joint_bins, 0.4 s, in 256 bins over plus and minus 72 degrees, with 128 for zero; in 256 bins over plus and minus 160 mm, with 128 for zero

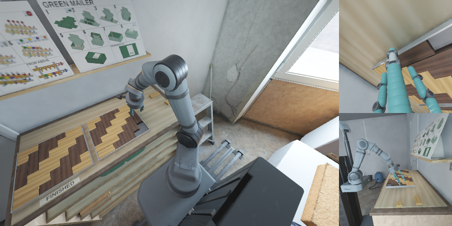R joints 51 -70 15 117 -27 28 118, 577 -24 76, 44 0 -90, -90 -1 -44, 64. Torso joints 677. Base. Camera 2 121 659, 52 -41 -75, -62 -79 0

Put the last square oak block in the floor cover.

141 141 131 118 156 140 69 128 128 128 128 128
